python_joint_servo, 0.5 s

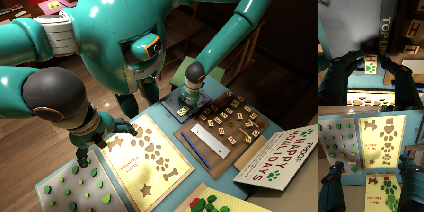R joints 114 90 -90 121 111 -86 -38, 372 -289 265, 0 0 -100, 0 100 0, 126, tips 0 -75 146, 12 74 147, -12 74 147. L joints 112 39 -117 119 -92 48 97, 339 75 37, -1 -1 -100, 100 -1 -1, 26, tips 0 22 145, 12 -21 146, -12 -21 147. Torso joints 477. Base. Camera 561 -256 664, -43 32 -85, 63 78 -3
right.servo_j([1.984, 1.579, -1.579, 2.114, 1.936, -1.496, -0.661])
right.gripper.move(0.126)
right.move_thumb(0.000, -0.075, 0.146)
right.move_index(0.012, 0.074, 0.147)
right.move_middle(-0.012, 0.074, 0.147)
left.servo_j([1.954, 0.689, -2.049, 2.076, -1.613, 0.831, 1.698])
left.gripper.move(0.026)
left.move_thumb(0.000, 0.022, 0.145)
left.move_index(0.012, -0.021, 0.146)
left.move_middle(-0.012, -0.021, 0.147)
torso.move(0.477)
base.move(0.000, 0.000, 0.000)

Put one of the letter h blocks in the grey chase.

left.servo_j([1.956, 0.691, -2.048, 2.077, -1.611, 0.832, 1.689])
left.gripper.move(0.035)
left.move_thumb(0.000, 0.026, 0.146)
left.move_index(0.012, -0.026, 0.147)
left.move_middle(-0.012, -0.027, 0.147)
